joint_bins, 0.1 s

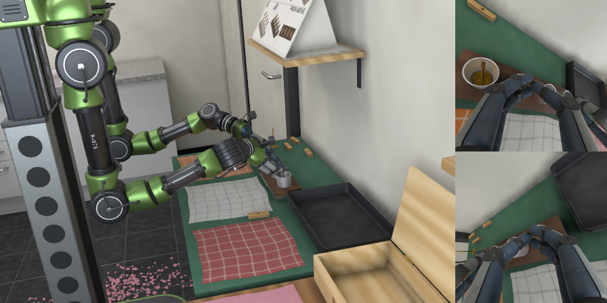R joints -3 -7 115 60 -54 85, 583 -92 95, 73 23 -65, -14 -87 -47, 0, tips 0 -7 146, 12 7 147, -12 4 146. L joints -9 -6 114 57 -51 88, 582 47 95, 71 -26 -65, 11 -88 47, 0, tips 0 8 145, 12 -6 147, -12 -4 146. Torso joints 568. Base. Camera 260 -1405 695, 12 92 -37, 98 -16 -10

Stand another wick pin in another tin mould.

128 128 128 128 128 128 1 128 126 128 128 130 128 128 130 128 128 128 128 128 128 128 0 128 129 128 128 126 128 128 126 128 128 128 128 128
